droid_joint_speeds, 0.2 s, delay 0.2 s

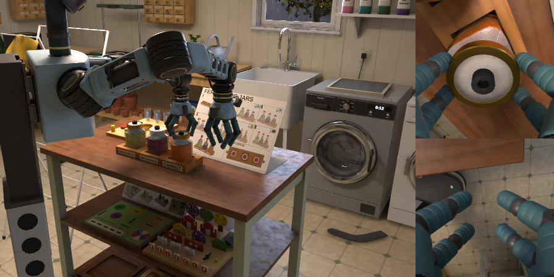R joints -49 133 43 103 -66 71 -72, 475 -252 230, 0 0 -100, 39 -92 0, 22, tips 19 -19 131, 19 19 131, -19 19 131, -19 -19 131. L joints 81 34 -89 93 -97 86 60, 494 121 141, 0 0 -100, 100 2 0, 56, tips 19 35 131, 19 -37 131, -19 -38 131, -19 35 131. Torso joints 752. Base. Camera -111 -1317 678, 42 84 -34, 89 -45 1

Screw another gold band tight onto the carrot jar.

[0.00, 0.00, 0.00, 0.00, 0.00, 0.00, 0.00, 0.80, 0.000, 0.000, 0.000, 0.000, 0.000, 0.000, 0.000, 0.000, 0.000, 0.000, 0.000, 0.000, 0.07, -0.02, -0.10, 0.00, 0.05, -0.05, -2.04, 0.63, 0.000, 0.000, 0.000, 0.000, 0.000, 0.000, 0.000, 0.000, 0.000, 0.000, 0.000, 0.000, 0.002, 0.000, 0.000, 0.00]
